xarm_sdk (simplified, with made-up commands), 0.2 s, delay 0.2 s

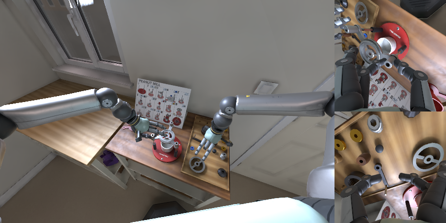R 433 -297 83, 1 1 -100, -66 75 0, 35, tips 0 -27 129, 23 103 129, 0 25 131, -23 102 129. L 483 29 164, -3 -45 -89, 4 89 -45, 13, tips 0 16 144, 23 -78 145, 0 -15 148, -23 -78 145. Base. Camera 137 -11 699, 70 -9 -71, -13 -99 0
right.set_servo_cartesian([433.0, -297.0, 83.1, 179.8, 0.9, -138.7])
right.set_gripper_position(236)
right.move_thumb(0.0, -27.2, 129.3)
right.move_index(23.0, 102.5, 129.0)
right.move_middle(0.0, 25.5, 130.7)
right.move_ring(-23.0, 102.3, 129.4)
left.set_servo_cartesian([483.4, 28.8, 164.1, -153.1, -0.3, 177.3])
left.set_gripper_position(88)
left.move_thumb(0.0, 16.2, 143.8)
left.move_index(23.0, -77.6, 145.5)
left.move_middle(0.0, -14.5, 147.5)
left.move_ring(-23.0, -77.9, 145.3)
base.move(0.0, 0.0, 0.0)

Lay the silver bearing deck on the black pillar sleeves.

right.set_servo_cartesian([432.8, -297.1, 83.3, 179.8, 0.9, -138.7])
right.set_gripper_position(238)
right.move_index(23.0, 103.1, 129.5)
right.move_middle(0.0, 25.8, 130.8)
right.move_ring(-23.0, 102.2, 129.5)
left.set_servo_cartesian([482.6, 28.5, 155.8, -152.6, -0.2, 177.3])
left.set_gripper_position(0)
left.move_thumb(0.0, 0.9, 137.6)
left.move_index(23.0, -77.5, 145.5)
left.move_middle(0.0, 17.0, 128.7)
left.move_ring(-23.0, -78.4, 145.0)
